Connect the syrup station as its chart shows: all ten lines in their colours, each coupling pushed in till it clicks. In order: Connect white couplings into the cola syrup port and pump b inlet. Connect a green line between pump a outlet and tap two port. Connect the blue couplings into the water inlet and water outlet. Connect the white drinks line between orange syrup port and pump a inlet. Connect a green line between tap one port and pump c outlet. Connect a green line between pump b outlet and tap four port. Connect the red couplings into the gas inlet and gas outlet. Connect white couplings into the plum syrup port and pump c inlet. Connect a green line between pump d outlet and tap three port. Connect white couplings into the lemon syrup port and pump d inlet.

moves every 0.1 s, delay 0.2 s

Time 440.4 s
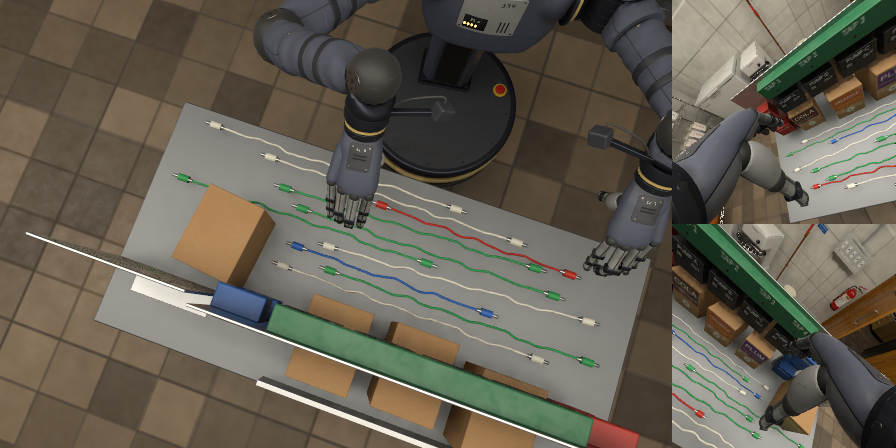C580 R506722299500600500479500402096t515488623i521606624m504606625r487607622l472604602e469726367 L600722282500600500521500598096t515512623i521394624m504394625r487393622l472396602e655734326

hold
Lm500502500
Li498500500m500519499r500511501l500502501
Li496500500m500544485r500542494l502524507
Li495500500m502554462r502563467l506554496
Lm502540457r503550448l507560468
Li498500500m502517470l505537455
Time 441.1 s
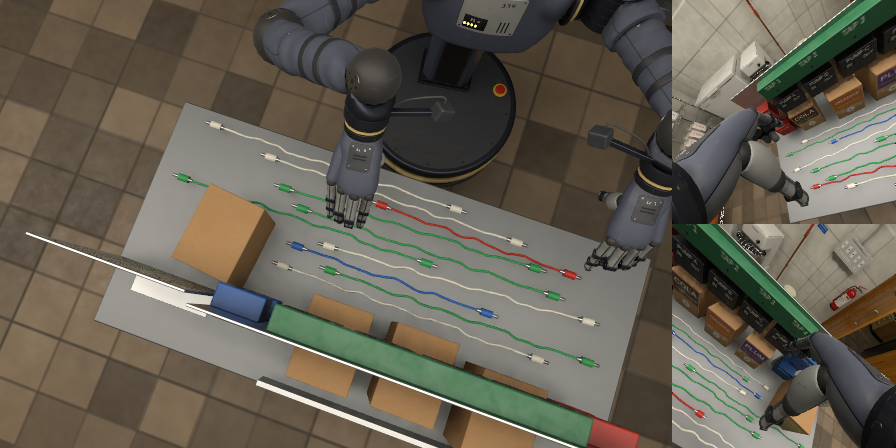C580 R506722299500600500479500402096t515488623i521606624m504606625r487607622l472604602e469726367 L600722282500600500521500598085t515512623i518395624m504429617r487424620l473412608e655734326

Ll501510466
Lm500501494l500500486
Lm500500495r500499495l500499494
Rm500498500
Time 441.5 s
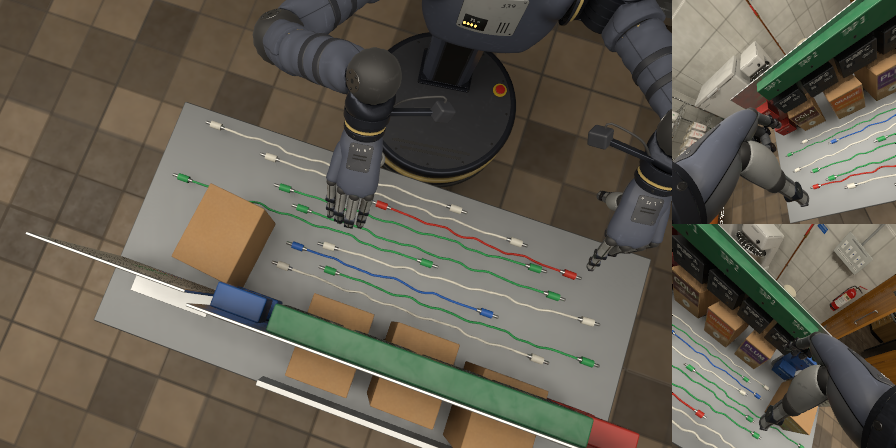C580 R506722299500600500479500402096t515488623i521606624m504606625r487607622l472604602e469726367 L600722282500600500521500598072t515512623i515395624m506457579r490461571l479462566e655734326

Ri498500500m500481499r500489501l500498501 Lr500500498
Ri496500500m500456485r500458494l502476507 Lr500500499
Ri495500500m502445462r502437467l506446496
Rm502460457r503451448l507440468
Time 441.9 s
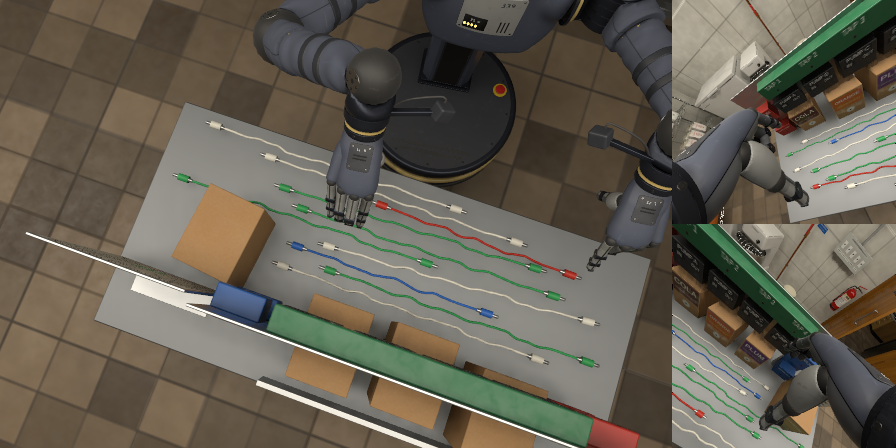C580 R506722299500600500479500402096t515488623i520606624m504593625r487599622l472602604e469726367 L600722282500600500521500598072t515512623i515394624m506457574r490460567l479461560e655734326

Ri498500500m502484470l505463455
Rm501496488l501490466
Rm500499494l500500486
Rm500500495r500500495l500501494
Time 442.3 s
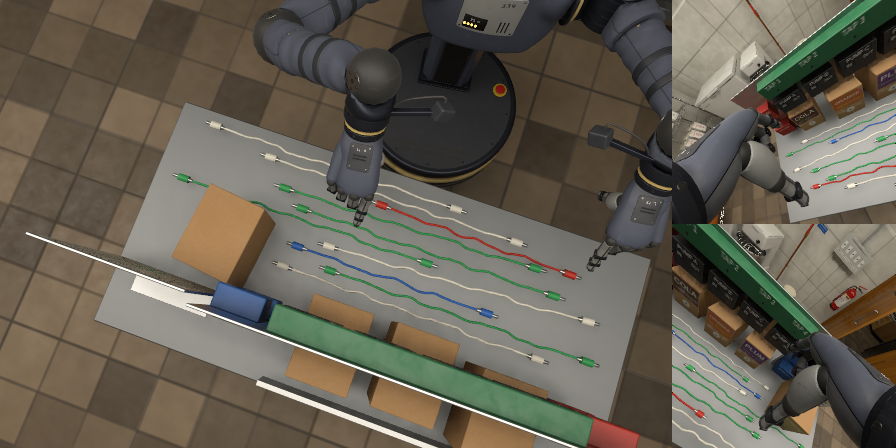C580 R506722299500600500479500402071t515488623i516604624m506544581r490540574l479538576e469726367 L600722282500600500521500598072t515512623i515394624m506457574r490460566l479461560e655734326

R500497500 L500497500
R500490500e500490500 L500490500e500490500
R500482501e500482500 L500482501e500482500
R500477501e500478500 L500477501e500478500
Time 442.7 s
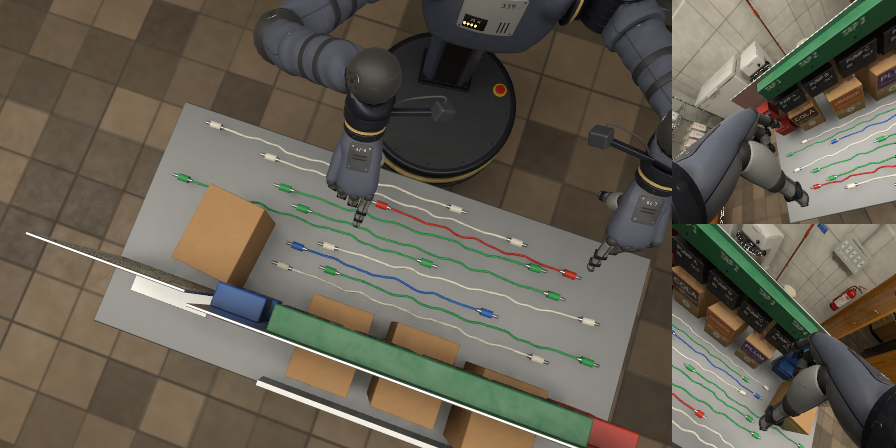C580 R506721299500600500479500402072t515488623i515606624m506544574r490540567l479539560e470726367 L600721282500600500521500598072t515512623i515394624m506457574r490460566l479461560e654734326

R500478501e500479500 L500478501e500479500
R500483500e499482500 L500483500e501482500
R500492500e498490500 L500492500e502491500
hold
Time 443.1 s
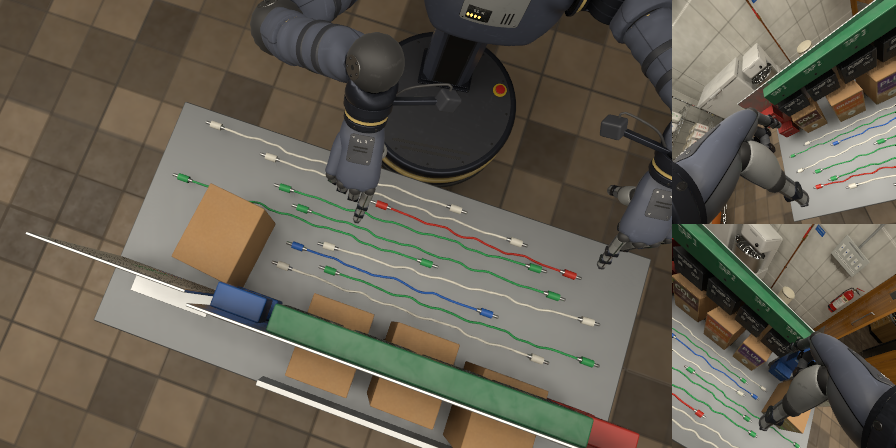C580 R506712299500600500479500402072t515488623i515606624m506544574r490540566l479539560e470717367 L600712282500600500521500598072t515512623i515394624m506457574r490460566l479461560e654725326

hold
hold
R500499500 L500499500
hold
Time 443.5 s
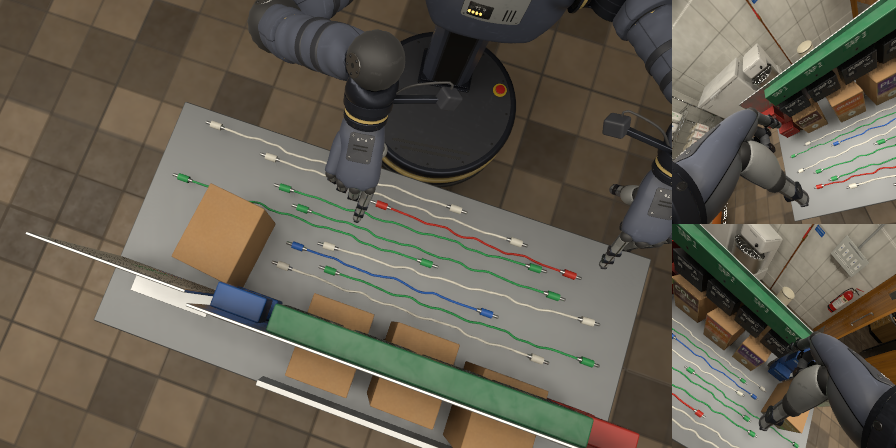C580 R506711299500600500479500402072t515488623i515606624m506544574r490540566l479539560e469715367 L600711282500600500521500598072t515512623i515394624m506457574r490460566l479461560e655723326

B499500506
B498500517
B497500532
R503499500 L503499501 B496500546
L504500501 B494500557
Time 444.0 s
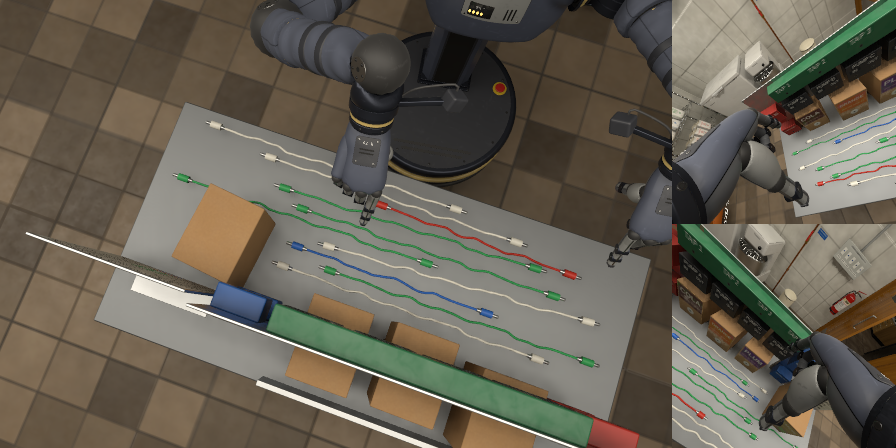C580 R509711298500600500481500402072t515488623i515606624m506544574r490540566l479539560e471715366 L603711282500600500519500598072t515512623i515394624m506457574r490460566l479461560e657723328

R503499500 B493500565
R502499501 B492500571
L501499501 B492499574
B492499574
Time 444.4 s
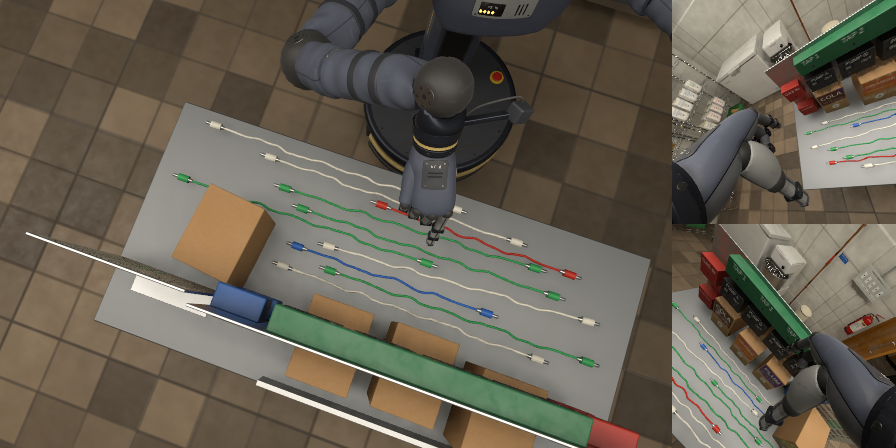C580 R532711290500600500497500400072t515488623i515606624m506544574r490540566l479539560e483715351 L628711291500600500503500600072t515512623i515394624m506457574r490460566l479461560e673723344

B493499570
B493500564
B494500555
R498500500 L497499500 B495500544
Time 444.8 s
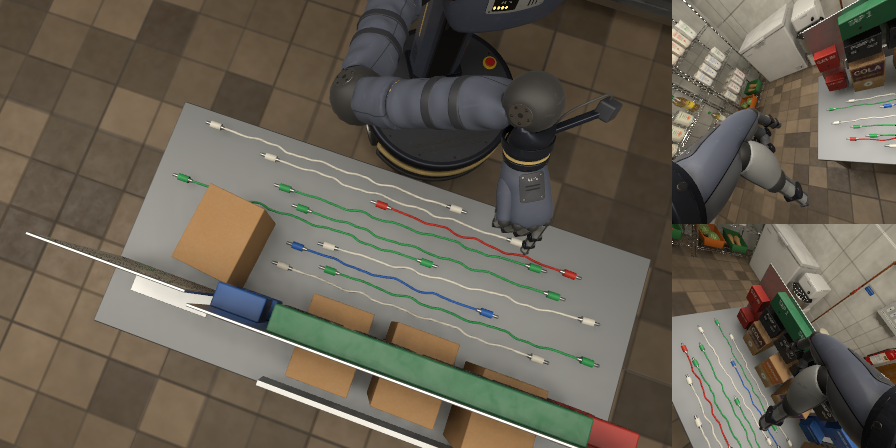C580 R568711287500600500522500402072t515488623i515606624m506544574r490540566l479539560e504714335 L661711310500600500479500598072t515512623i515394624m506457574r490460566l479461560e690723370

R498500500 B497500531
L498500499 B498500517
R497501499 L498500498 B503500505
L498500498 B515500499
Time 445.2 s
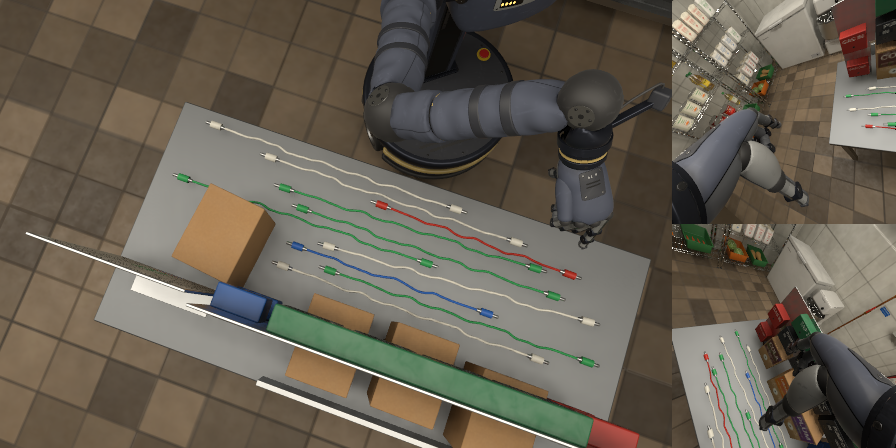C580 R586711289500600500533500406072t515488623i515606624m506544574r490540566l479539560e518714328 L675711323500600500467500594072t515512623i515394624m506457574r490460566l479461560e698723388

B530500498
B543500498
B552500498
B556500499
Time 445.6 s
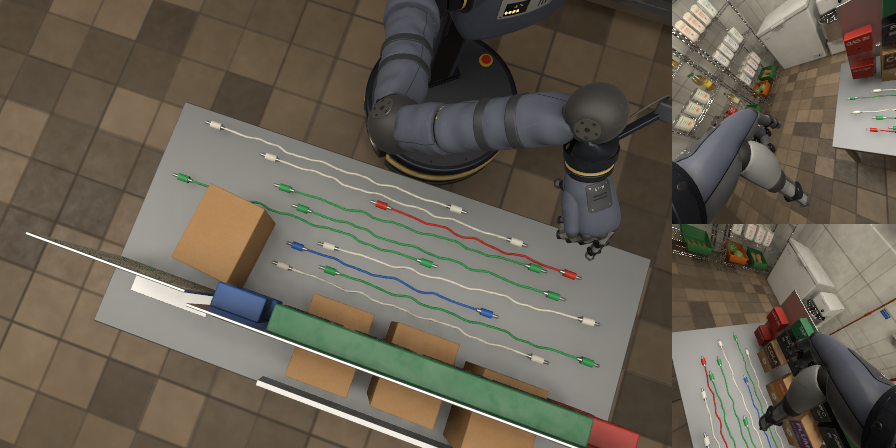C580 R587710282500600499533499406072t515488623i515606624m506544574r490540566l479539560e520715322 L677710316500600499467501594072t515512623i515394624m506457574r490460566l479461560e700722383

B555500499
B550500498
R499498502 B540500498
B527500499
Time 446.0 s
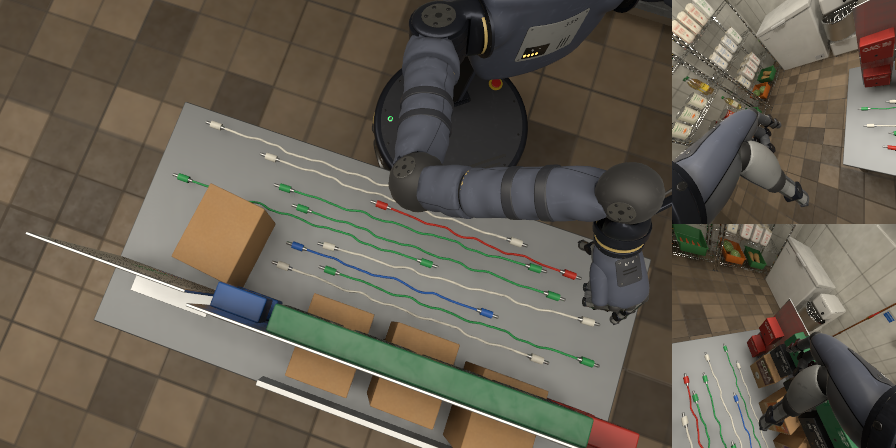C580 R596711258500600500533500406072t515488623i515606624m506544574r490540566l479539560e527715300 L685711292500600500467500594072t515512623i515394624m506457574r490460566l479461560e708723361

hold
B501500494
B497500483
B497500469
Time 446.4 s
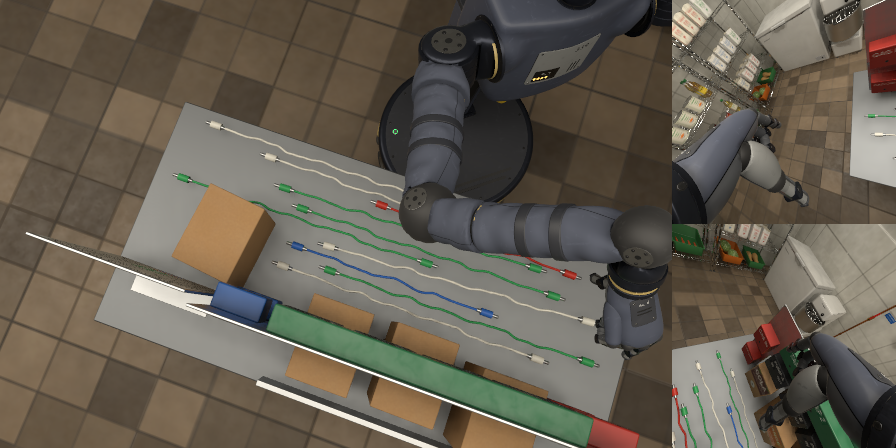C580 R598712248500600501532501405072t515488623i515606624m506544574r490540566l479539560e531715289 L688712281500600500468499595072t515512623i515394624m506457574r490460566l479461560e711722348

R498501498 L498501497 B496500457
R497502496 L498502495 B495500446
B494500437
B493500430
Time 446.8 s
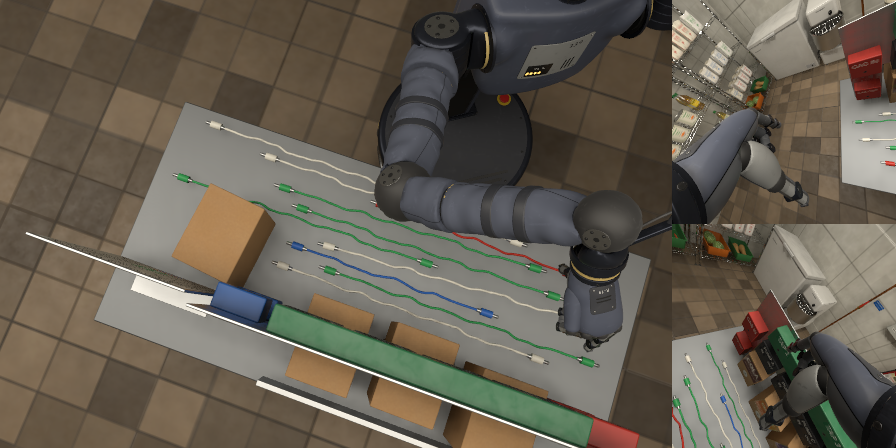C580 R582711251500600500523500403072t515488623i515606624m506544574r490540566l479539560e522715296 L675711275500600500477500597072t515512623i515394624m506457574r490460566l479461560e706723340

L498498503 B492500426
B492500423
R500500500 B493500423
L500500499 B493500425
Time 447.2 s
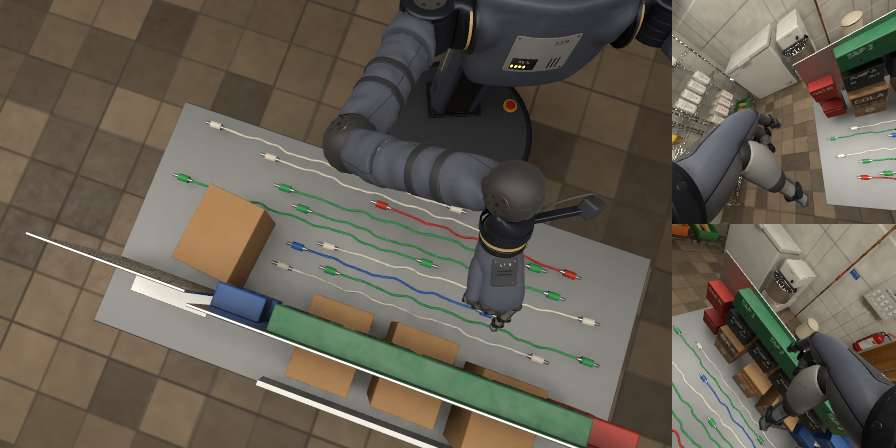C580 R550711260500600500502500400072t515488623i515606624m506544574r490540566l479539560e501715315 L645711264500600500498500600072t515512623i515394624m506457574r490460566l479461560e691722321

B493500429
B494500435
B495500444
L502500500 B495500455
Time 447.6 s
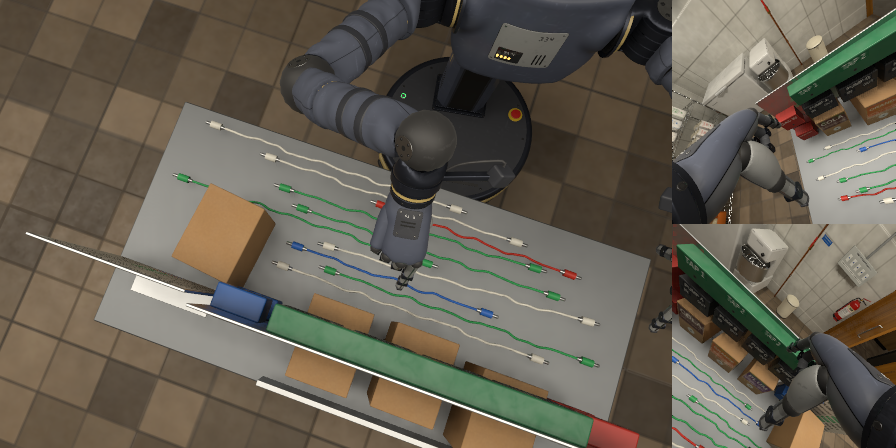C580 R519711275500600500480500402072t515488623i515606624m506544574r490540566l479539560e484715341 L613711258500600500520500598072t515512623i515394624m506457574r490460566l479461560e670722304

R502501499 B496500466
B498500479
R502500499 L502500500 B499500491
R502500498 L502501499
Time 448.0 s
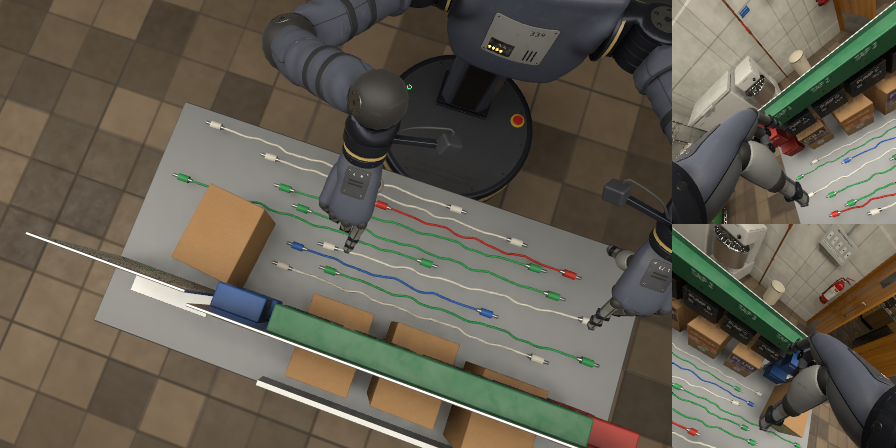C580 R503711287500600500468500405072t515488623i515606624m506544574r490540566l479539560e476715359 L595711259500600500533500595072t515512623i515394624m506457574r490460566l479461560e655722296

hold
L501500500
hold
hold
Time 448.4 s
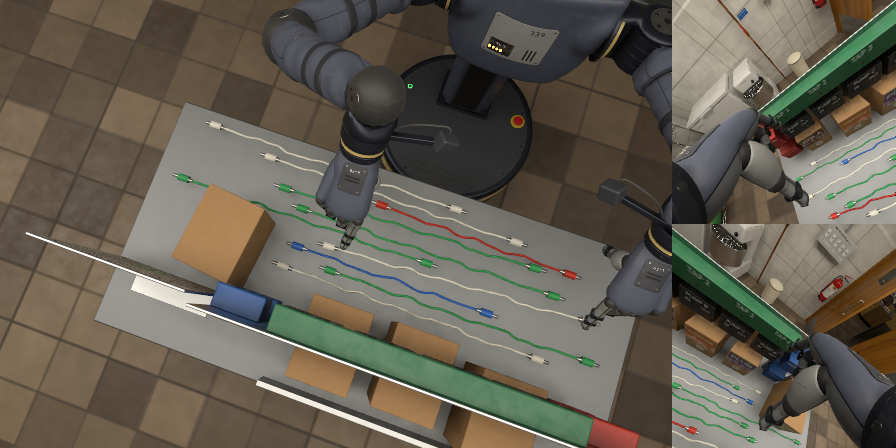C580 R503711288500600500467500406072t515488623i515606624m506544574r490540566l479539560e475715361 L594711258500600500533500594072t515512623i515394624m506457574r490460566l479461560e653723295

hold
hold
R499512494498501491500e491508507 L505503503503507505500e515504502
R497524489496503480500t500506502i500494502r500500499l500500499e482520511 L510506506506515510500t500494502i500506502l500500499e530508505
R495534487495505472500t500503501i500497501r500501500 L516508507507519514500t500497501i500503501e541514508
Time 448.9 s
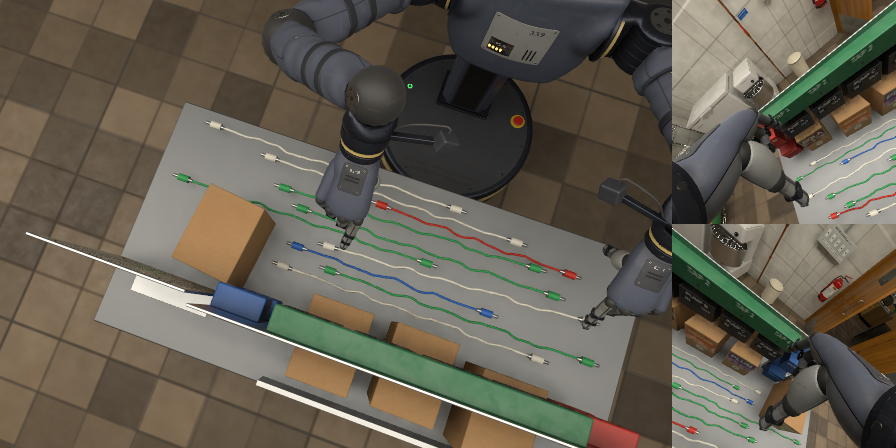C580 R503711288500600500467500406072t515488623i515606624m506544574r490540566l479539560e475715361 L594711259500600500533500594072t515512623i515394624m506457574r490460566l479461560e654723295

R496538487495506468500t500506502i500495502r500500499 L519509507506520516500t500494502i500505502e540519509
R498541490496507466500t500516503i500485503m500500497r500501498l501500498 L523509507503518516500t500484503i500515503m500500497r500500498l501500498
R501541494498508465500t500505500i500496500m500500501r500500501l501500501 L525510506501515516500t500495500i500504500m500500501r500499500l501500501
R503539498499509465500i500499499m500500501r500500501 L525513505498512513500i500501499m500500501r500500501l500500501
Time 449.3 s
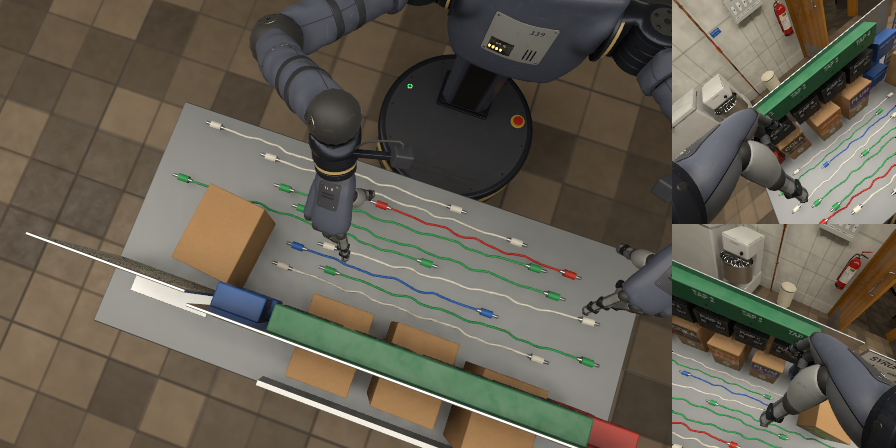C580 R503724282536593492462507408065t515492624i515601625m506544574r490540566l478539559e467728365 L599714262483598511556501583065t515508624i515399625m506457574r490460566l478461559e668728298

R505537502501509465500t500497498i500503498l500500501 L525516504496509510500t500503498i500497498
R508535505502508465500t500502499i500498499 L523519503494506507500t500498499i500502499
R509533507504508466500t500504500i500496500 L520523501493504504500t500496500i500504500
R510529509506509466500t500505500i500495500 L517527499492502500500t500495500i500505500
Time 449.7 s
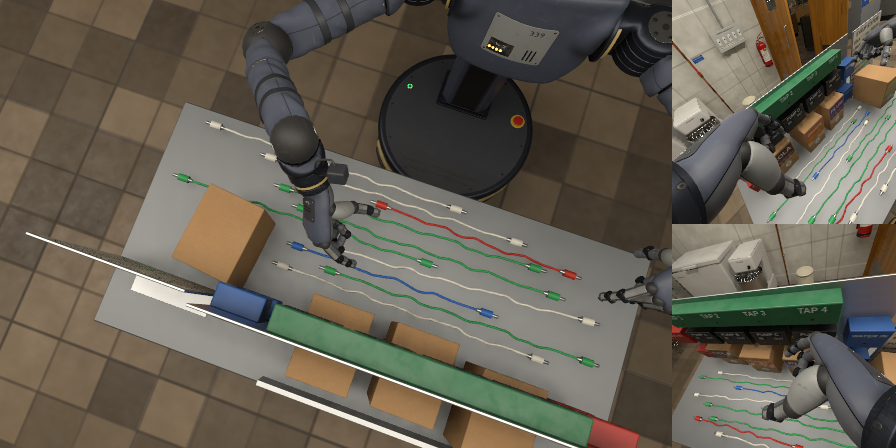C580 R506740281576563484459527413056t515498625i515595626m506544574r490540566l479539560e460749375 L609720264467594513569515571056t515502625i515405626m506457574r490460566l479461560e682741304

R511526510507509466500t500507501i500493501 L516530498492501498500t500493501i500507501r500500499
R511523510507509466500t500516500i500484500m500500497r500500497l500500498 L514533498492500495500t500484500i500516500m500500497r500500497l501500498
R510520510508509466500t500504500i500496500m500499500r499500500l500500501 L512535497492499493500t500496500i500504500m500499500r500499500l501500500
R507518509509510467500t500501499i500499499m500500501r500500501l500500501 L511537496492499491500t500499499i500501499m500500501r500500501
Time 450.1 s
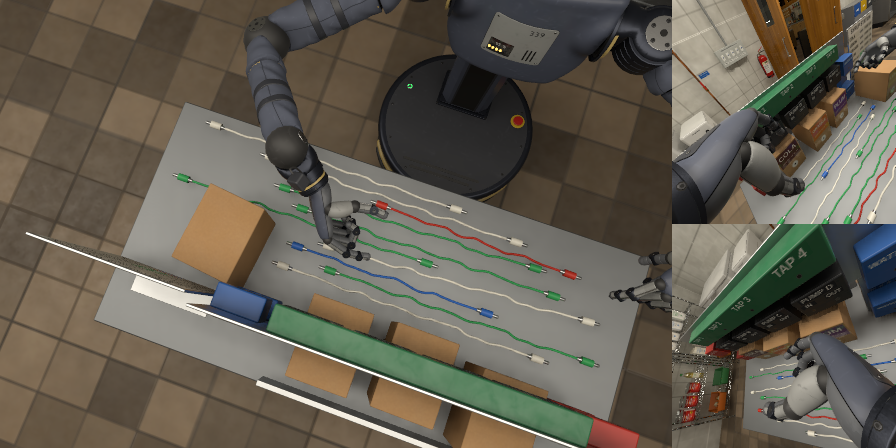C580 R511751284595520475468552421047t515504625i515589626m506544574r490540566l479539559e458764387 L617731263466594503571524566047t515496625i515411626m506457574r490460566l478461560e694749312

R505516507510510467500t500502499i500494499m500500501r500500501l500500501e501516525 L510538496493499490500t500498499i500506499m500500501r500500501
R502515506511510467500t500513499i501483498m500500498r500500498l500500498 L509539496493499489500t500487499i501517498m500500498r500500498l500500498
R499515504511511468500t500505500i500496500m500500501r499500500l501500500 L509539496492500488500t500495500i500504500m500500501r499500500l499500500
R495514502511512468500t500502500i500500501m500500501r500500501 L509539496492501487500t500498500i500500501m500500501r500500501
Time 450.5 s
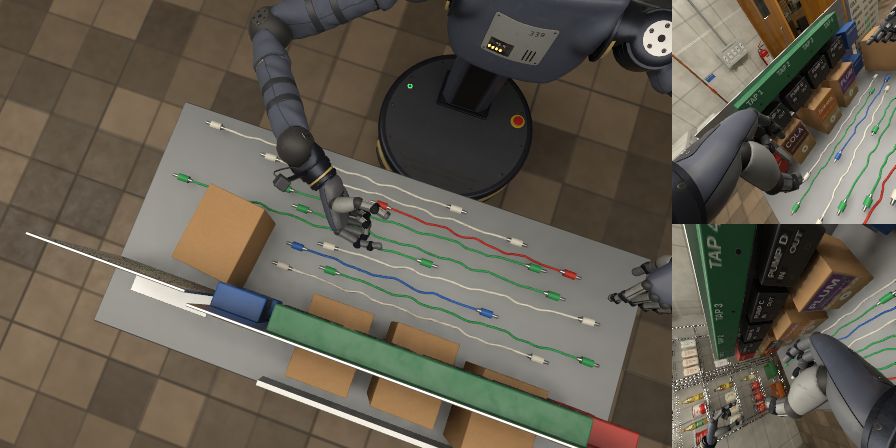C580 R514756287591482463486571431037t515510624i515582625m506543574r490540566l479539560e458773398 L622745261476597493573523564038t515490624i515418625m506456574r490460566l479461559e701752320

R493514501511513468500t500501501i499504501l500500501 L509538495493501487500t499499501i499497501l500500501
R489515499511514469500t500503500i500496500 L508537495493501487500t500497500i500505500
R485517497511514470500t500502500i500497500 L508535495493501488500t500498500i500503500
R482518496510515470500t500505499i500495499 L507533495493501488500t500495499i500505499
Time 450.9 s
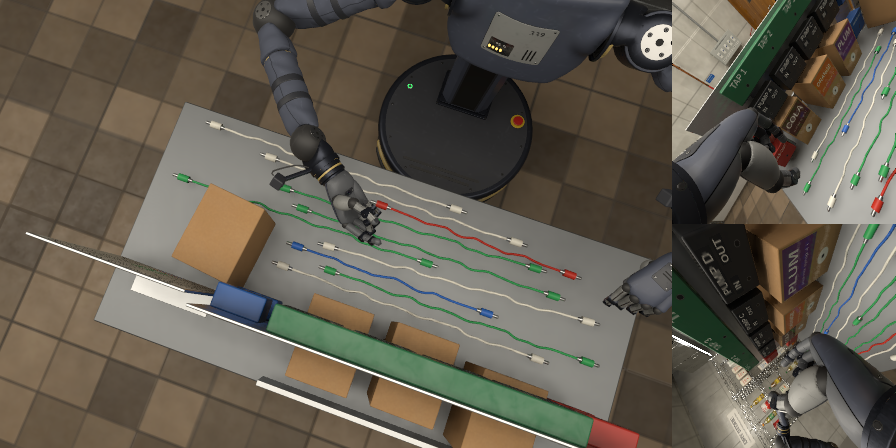C580 R512762287561448441516582445026t515518624i516574626m506543574r490540566l479539560e459778407 L627764259496598481577516561026t515482624i516426626m506456574r490460566l478461559e706754325

R480519496510516470500t500513498i501488498m500500497r500500497l501501498 L506532494493501488500t501487498i501511498m500500497r500500497l500500498
R477520495510517470500t499504500i499498500m500501500r500500499l501500500 L505530493493501488500t500496500i500502500m500500501r499500500l501500500
R474521495509519470500i499500500m500500501 L505528491493501488500t500499500i500501500m500500501
R471524495509520471500t501507498i501492498m500500499r500500499l500500499 L504525489493501489500t500492498i500509498m500500499r500499499l500500499e495507496
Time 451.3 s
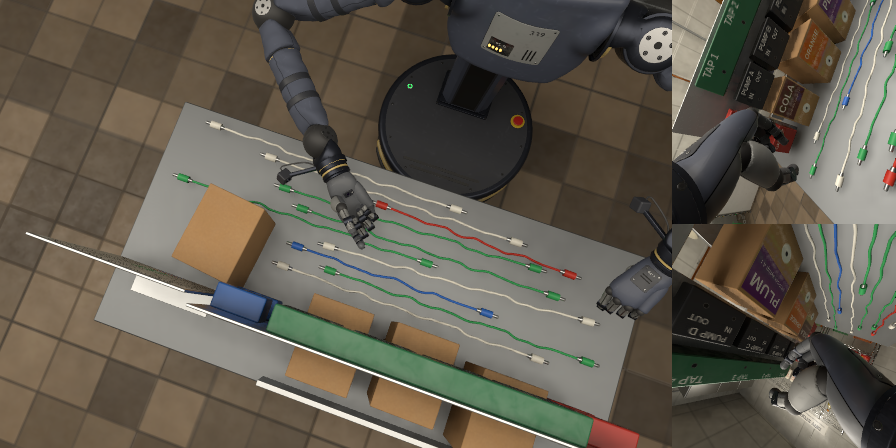C580 R503769285519440422542577451016t515525624i516567625m506543573r490540566l479539559e458777410 L630778256513595470580507559016t515475624i516433625m506456573r490460566l479461559e707755328

R470525495508520472500t500501500i500498500m500500501r500500501l500500501 L502523488493500489500t500499500i500501500m500499500r500499500l500500501e494507494
R469525496507521472500t501508498i501492498m500500499r500500499l500500499 L501521486492499490500t501492498i501508498m500500498r500500499l500500499
R469526496506522472500t500496502i499506502m500500502r500500501l500500501 L500519484492498491500t499505502i499493502m500500502r500500501l500500501
R469524496504523472500m500500501r500500501 L499517482493497491500
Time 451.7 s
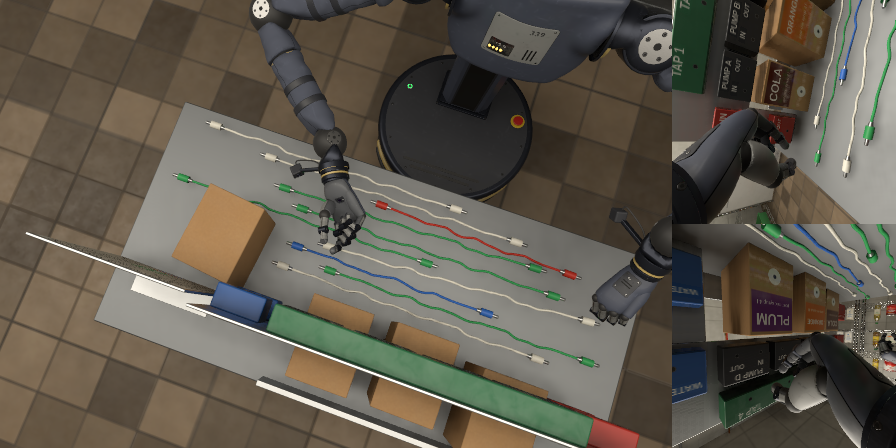C580 R489780283472452417557561445007t516531623i516561624m506543573r490540565l479539559e458775408 L633789251528588461582500558006t516469623i516439624m506456573r490459565l479461558e705759326

R470523496503523473500 L497516481493496492500r500500501
R472522496501524474500 L495513479492495493500
R473520496500525474500 L494511477492494494500
R475517496499525474500 L492508476493492495500
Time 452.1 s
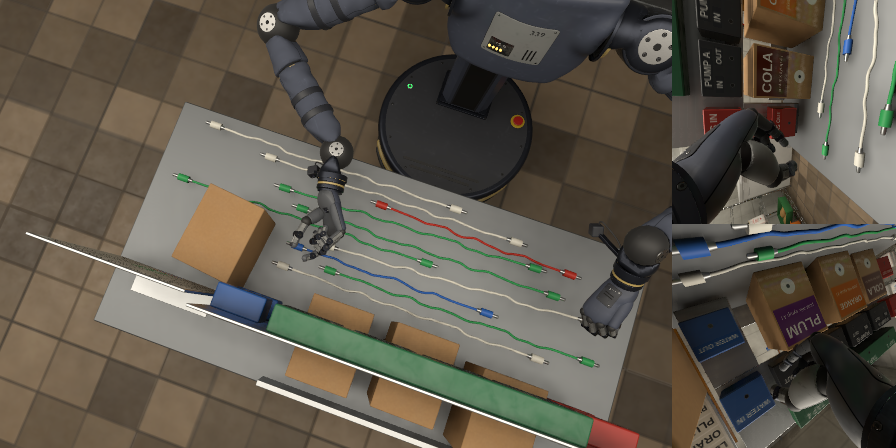C580 R474791281431479431558541429013t515527625i515567626m506543574r490540566l479539559e461782403 L633797243541578453579496562013t515473624i515433626m506456575r490459566l478461559e700765322

R478514495498526475500 L490506477494490496500
R482511494496527476500 L488505478494489496500
R485508493495527477500 L486504479494487497500
R493502492494527478500 L481503483496485499500
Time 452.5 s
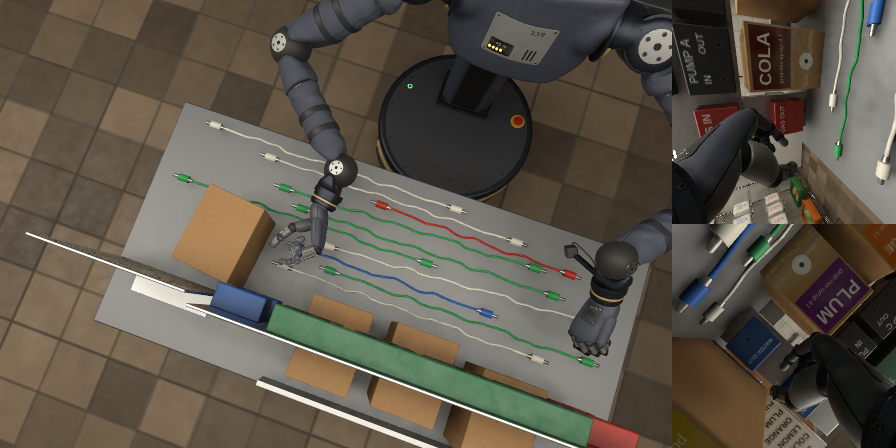C580 R462801281408510462539521410013t515527625i515567626m506544574r490540566l479539559e468790394 L630800233552570451571496571014t515474625i515433626m506456575r490460566l478461559e689772315

R501497490494527478500 L476502488499484500500
R505495490494526479500 L475502491500484501500
R505497490494525481500 L476505492499485501500
R504505492494523483500 L479512493499487500500
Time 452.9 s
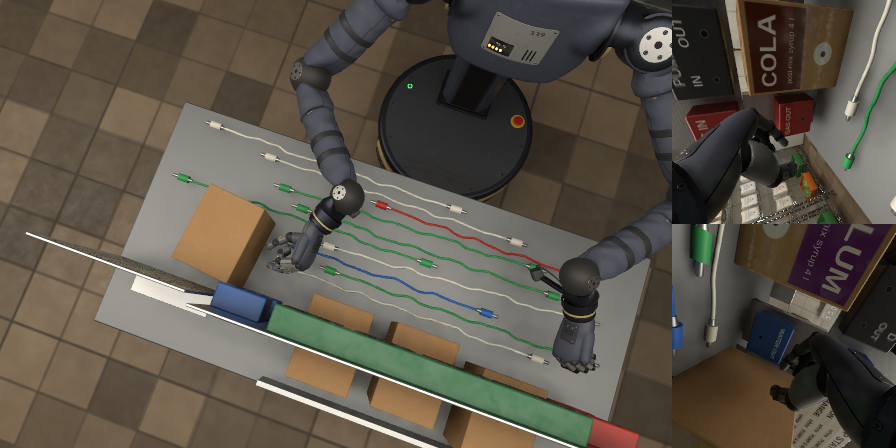C580 R458804279409541498504505400013t515527625i515567626m506544574r490540566l479539559e480796379 L623802226563567461554499584014t515474625i515433626m506456575r490460566l478461559e672778307

R504514493495519486500 L482519494500489500500
R502526496497512491500 L488530496500493500500
R501534498498506495500 L494537498499497500500
R500535500 L498536500
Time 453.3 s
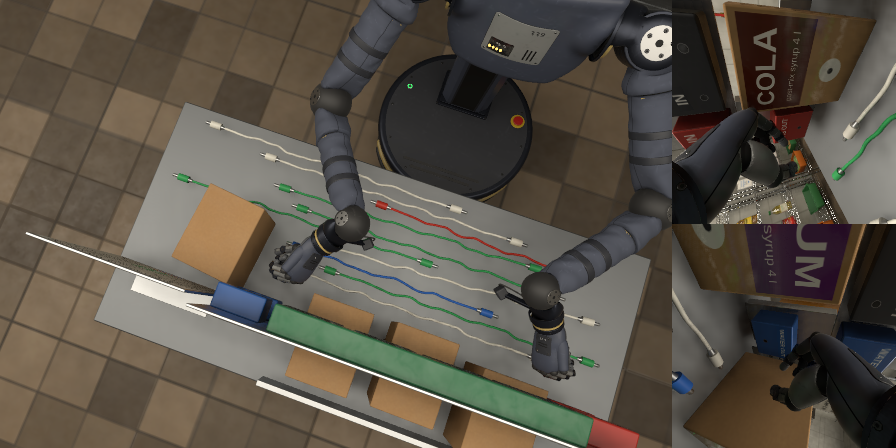C580 R461807276426563522471500404013t515527625i515567626m506544574r490540566l479539559e491796365 L614807223569567474535499594014t515474625i515433626m506456575r490460566l478461559e655781303

R500528500 L500527500e498507504
R500516500 L500516501500500500500e499502501
hold
hold
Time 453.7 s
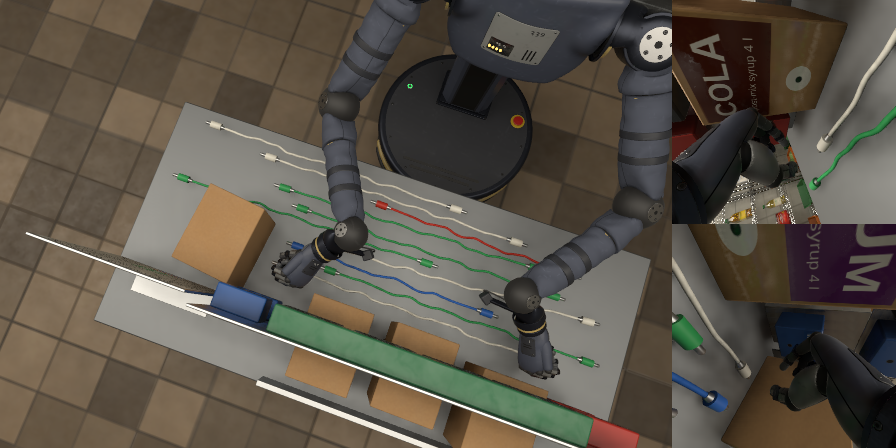C580 R461821276430567525466500406013t515527625i515567626m506544574r490540566l479539559e495799365 L612821222570567476533500595014t515474625i515433626m506456575r490460566l478461559e651786305

L500499500
hold
hold
R502511501 L498511501
R503522502 L497521501500501501500
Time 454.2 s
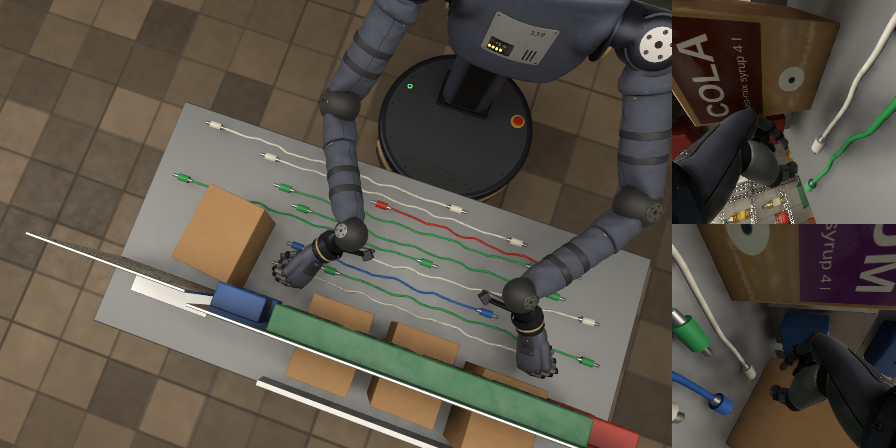C580 R461822276430567525466500406013t515527625i515567626m506544574r490540566l479539559e495799366 L612822222570567476533500595014t515474625i515433626m506456575r490460566l478461559e651786305

R503527502 L497526501
R502524501500499500500e501503503 L499525500
R501521501 L499521501
R500516500 L499516501
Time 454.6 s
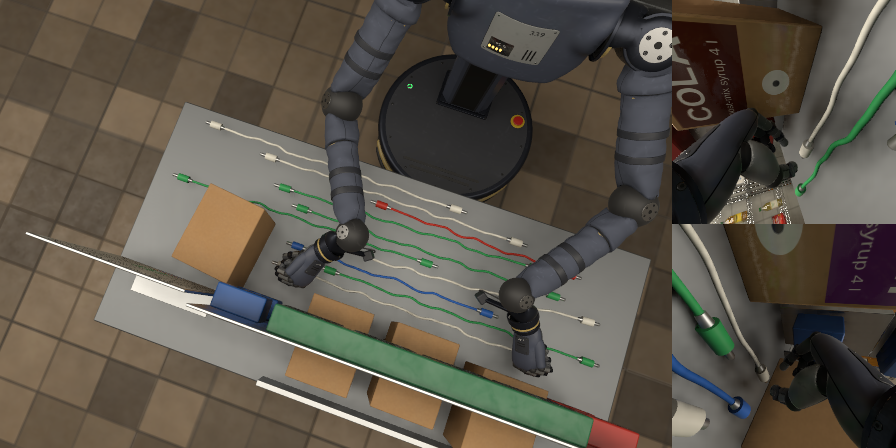C580 R462830276430567525466500406013t515527625i515567626m506544574r490540566l479539559e496801367 L611830223570567475533500594014t515474625i515433626m506456575r490460566l478461559e649788306

R500509500 L500509500
hold
Lt502500500
R500501500t500499500
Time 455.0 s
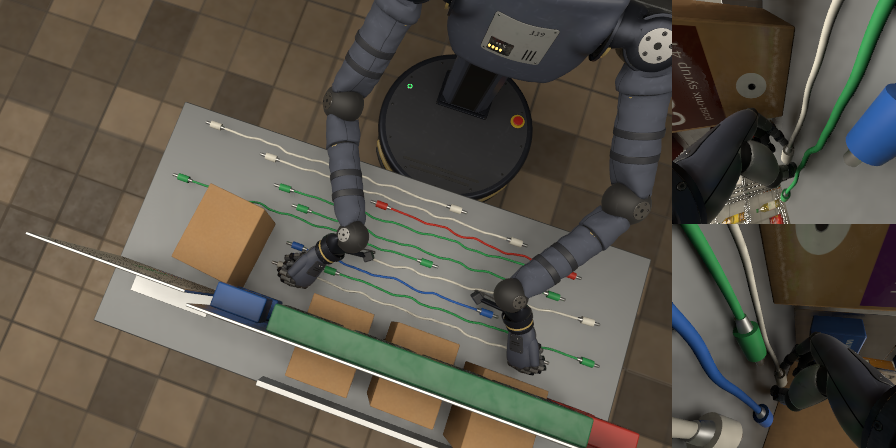C580 R462836276430567524467500406013t515527625i515567626m506544574r490540566l479539559e497802367 L611836223570567475533500594014t514474625i515433626m506456575r490460566l478461559e647790307

hold
hold
R500500500 L501500500t503499500
R500499500t500505500i500495500 Lt502495500i500505500
Rt501509498i501491498m500500499r500500499l500500499 Lt502495499i501505499m500500499
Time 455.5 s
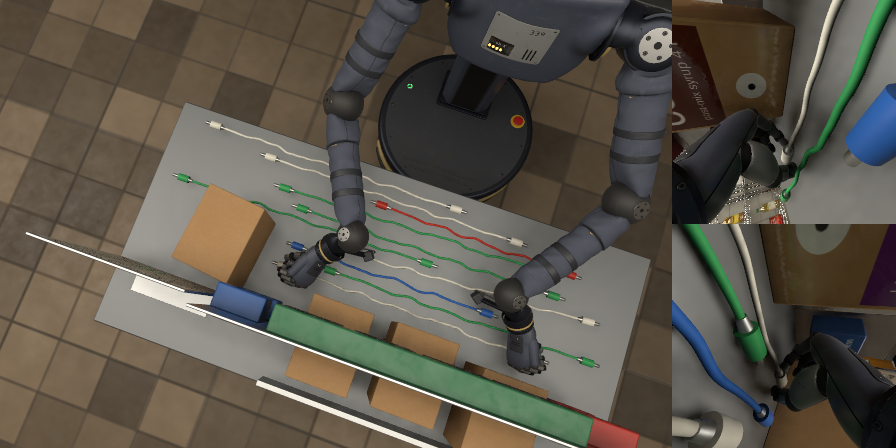C580 R462836277430567524467500406014t515527625i515567626m506544574r490540566l479539559e497802368 L611836223570567475533500594015t514474624i515433626m506456575r490460566l478461559e647790307

Rt501516496i502484495m500500497r500500497l500500497 L500499500t502486497i502514496m500500497r500500498l501500498
Rt502519494i503481493m500500497l501500497 Lt503476492i504523491r500500497
Rt501514496i502487496m500500497r500500497 Lt502477492i503522491m500500497r500500497l501500497
R500501500t501515495i502486495m500500497r500500497l501501498 L500501500t501486495i502514495m500500497r500500497
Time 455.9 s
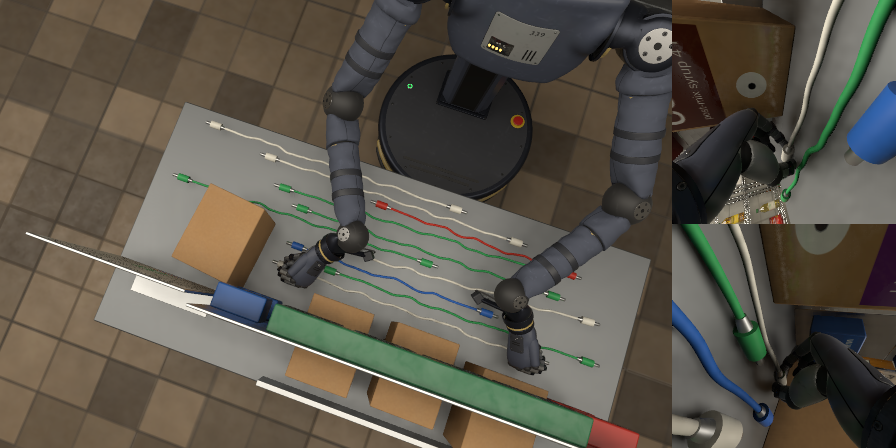C580 R462836277430567524467500406005t515532624i516561625m506544573r490540565l478539558e497802368 L611836223570567475533500594006t515468624i516439625m506456573r490460565l479461559e648790307

R500502500t502518494i503484494m500500497l501500498 L500502500t501491497i502510497m500500497r500500497l501499497
Rt502520493i503481493m500500497r500500497l500500498 Lm500500497r500500497
Rt503520492i504480492m500500497r500500497l500500498 Lm500500497r500500497l500500498
Rt503522491i504479491m500500497l500500498 Lt502487496i502513496m500500497r500499497l500500498
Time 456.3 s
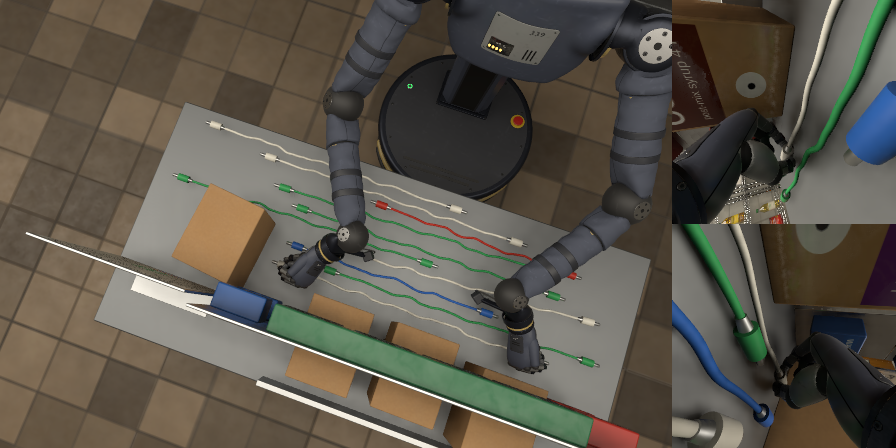C580 R462837277430567524467500406004t515533624i516560625m506544569r490540561l479540555e497802368 L611836223570567475533500594004t515467623i516439624m506456570r490460562l479461556e648790307

Rt503525490i504476489m500500497r500501498l500501498 Lt502484494i503516494m500500497l500500498
Rt503525489i503474488m500500497 Lt502481493i503519492m500500497r500499498l500499498
Rr499501498l500501499 Lt502479492i503521491
Rt504525489m500501498r499501499l500501499 Lt503476491i504524490m500499498r500499499l500499499
